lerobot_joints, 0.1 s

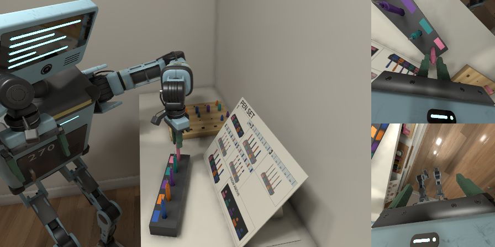R joints 150 34 -80 121 -56 99 -88, 347 -115 1065, 0 0 -100, 0 -100 0, 110. L joints 141 60 -100 117 -79 91 123, 456 287 930, 0 -1 -100, -92 39 -1, 19. Torso joints 334. Base. Camera 952 -259 1489, -54 65 -54, 79 62 -4
{"right_j1.pos": 150.4, "right_j2.pos": 34.5, "right_j3.pos": -79.9, "right_j4.pos": 121.1, "right_j5.pos": -56.1, "right_j6.pos": 99.0, "right_j7.pos": -88.5, "right_grip.pos": 100, "left_j1.pos": 140.8, "left_j2.pos": 60.3, "left_j3.pos": -99.6, "left_j4.pos": 116.8, "left_j5.pos": -78.6, "left_j6.pos": 91.2, "left_j7.pos": 123.1, "left_grip.pos": 17, "t1.pos": 333.8, "forward.pos": 0.0, "left.pos": 0.0, "turn_left.pos": 0.0}

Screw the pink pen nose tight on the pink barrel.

{"right_j1.pos": 150.4, "right_j2.pos": 34.5, "right_j3.pos": -79.9, "right_j4.pos": 121.1, "right_j5.pos": -56.1, "right_j6.pos": 99.0, "right_j7.pos": -88.5, "right_grip.pos": 100, "left_j1.pos": 140.8, "left_j2.pos": 60.3, "left_j3.pos": -99.5, "left_j4.pos": 116.8, "left_j5.pos": -78.5, "left_j6.pos": 91.3, "left_j7.pos": 123.0, "left_grip.pos": 0, "t1.pos": 333.8, "forward.pos": 0.0, "left.pos": 0.0, "turn_left.pos": 0.0}
